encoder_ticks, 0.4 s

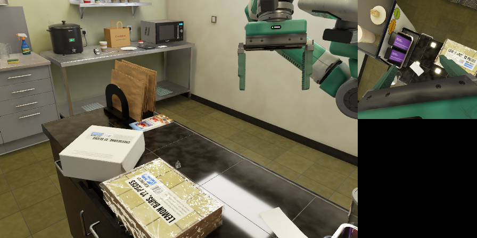R joints 77 114 -57 110 -50 86 3, 391 -18 478, 22 33 -92, 70 -71 -9, 110. Torso joints 223. Base. Camera 832 307 641, -50 -75 -43, -84 55 1
2927,3347,1398,3299,1481,3026,2081,110,223,0,0,2048

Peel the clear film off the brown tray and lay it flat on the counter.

2926,3347,1398,3299,1482,3026,2082,110,223,95,14,1904
